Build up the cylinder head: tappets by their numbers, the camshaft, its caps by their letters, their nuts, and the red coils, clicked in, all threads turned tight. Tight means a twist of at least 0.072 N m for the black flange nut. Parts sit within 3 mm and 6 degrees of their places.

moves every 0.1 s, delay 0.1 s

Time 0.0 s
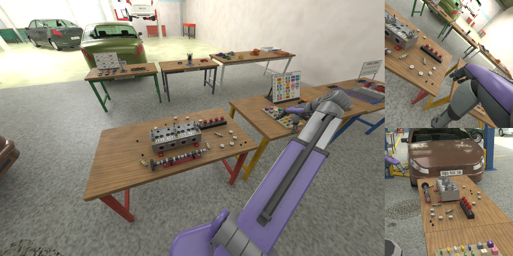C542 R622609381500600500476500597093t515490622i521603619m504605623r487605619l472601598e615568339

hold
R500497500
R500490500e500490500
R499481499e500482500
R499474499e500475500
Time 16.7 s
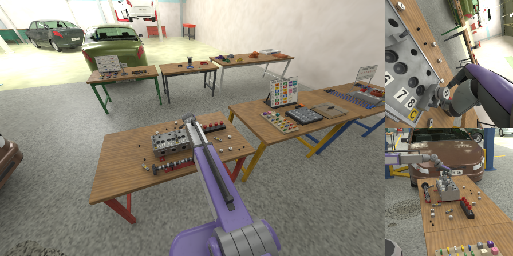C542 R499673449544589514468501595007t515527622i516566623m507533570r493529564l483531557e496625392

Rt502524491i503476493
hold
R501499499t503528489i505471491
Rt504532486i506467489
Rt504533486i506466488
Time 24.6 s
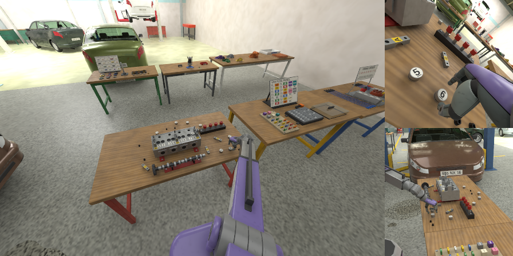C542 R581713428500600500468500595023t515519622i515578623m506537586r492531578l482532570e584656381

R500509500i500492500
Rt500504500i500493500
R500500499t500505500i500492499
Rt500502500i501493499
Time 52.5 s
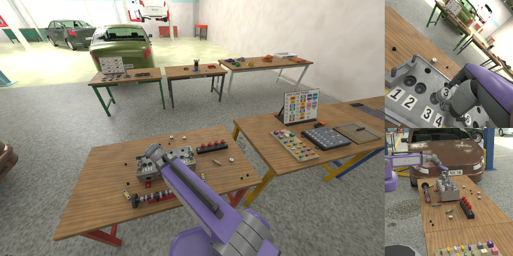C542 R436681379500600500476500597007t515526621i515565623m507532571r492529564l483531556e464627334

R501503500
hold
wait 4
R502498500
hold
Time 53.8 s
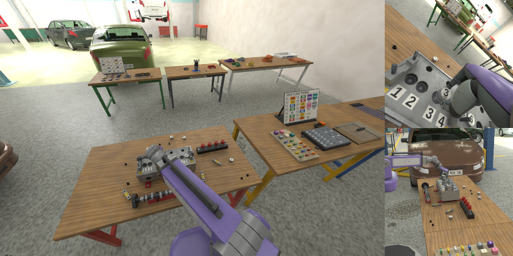C542 R436683379500600500476500597007t515526621i515565623m507532571r492529564l483531556e464629335

R501514499
R501515499
R501513500
R501508500
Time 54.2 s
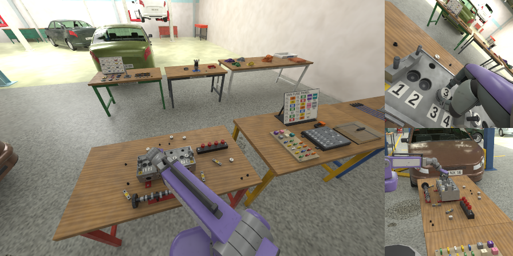C542 R436689379500600500476500597007t515526621i515565623m507532571r492529564l483531556e463635334

hold
hold
hold
R501499500500502501500t502516495i503483496
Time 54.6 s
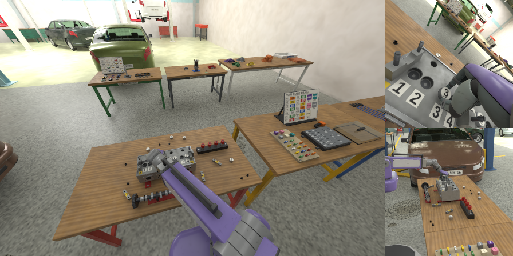C542 R436690379500600500476500597007t515526621i515565623m507532571r492529564l483531556e464636334

Rt499500500i500501500r500500501
Rt500499500r500499500
R501496500500498500500r500500499
R501484501t501500500i499500500r500500499
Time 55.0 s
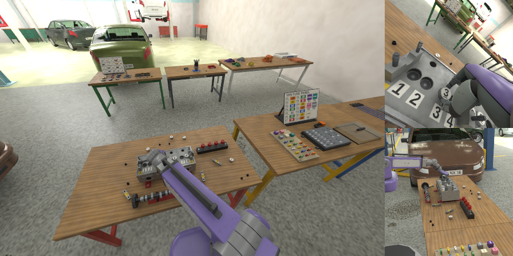C542 R436690379499600500477500597011t515524622i515568623m507532571r493528565l483531556e464635334

R502472503501498499500t500499500i500501500
R503467513501497498500t500496499i500504500m500500501r500500501l500500501
R504470526501495496500t500493500i500508500m500500503r499501506l499500506
R506481541502493494500t500491500i500511500m500502511l500499507
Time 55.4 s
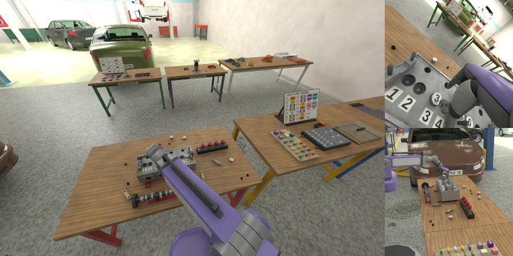C542 R436680382501600501473500596014t515522621i515570623m507532571r493529565l483531557e464629336

R507493550503492492500i500509500m500501507l499501507
R507504554503491492500i500506500m500501508r500501503l500501504
R507510555504490492500m499501506r500501503l500501503
R508515553504490492500r500501503l500501502
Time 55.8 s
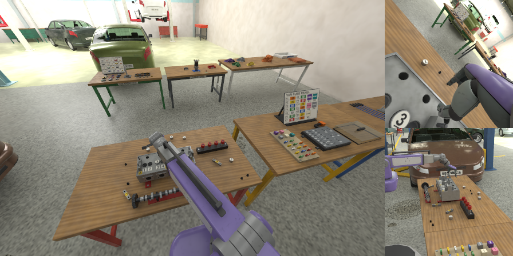C542 R439678402512599504462501593027t515515622i515580623m507533580r492530572l482531564e463625353

R508517553505490492500r499501503l500501502
R508518552505490492500m500501502r499501503l500501502
R508519552505491493500m500501502l500501503
R508521552505491493500m500501502r500500502
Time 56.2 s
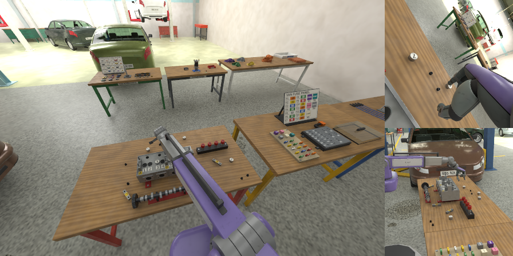C542 R442685423522597512450501587028t515514622i515581623m506535585r491531576l482532567e462631372

R508521552506491493500m500502502
R508522550506490493500m500501501l500500502
R508524549506490494500
R507526547506491495500
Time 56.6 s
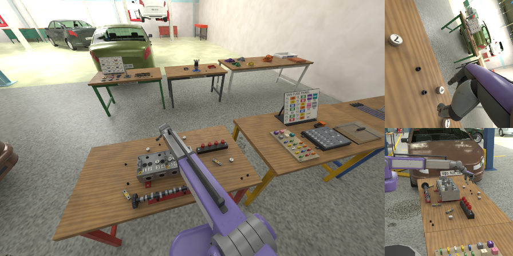C542 R446695447530593523438501578029t515514622i515581623m506536587r491531578l482532569e463643394

R507529543506492495500l500500501
R506528534505494496500l500500501
R504525522503496497500
R502515509502498499500
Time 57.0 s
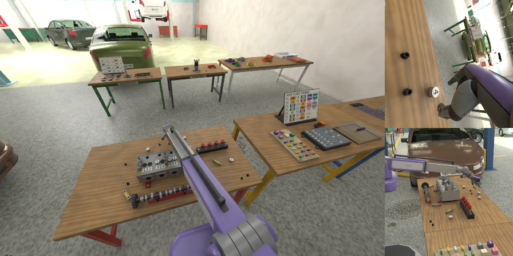C542 R448706462533589530431501573029t515514622i515581623m506536587r491531578l482532570e464654406

hold
R501500499
hold
hold
R501508500t500502501i500501500
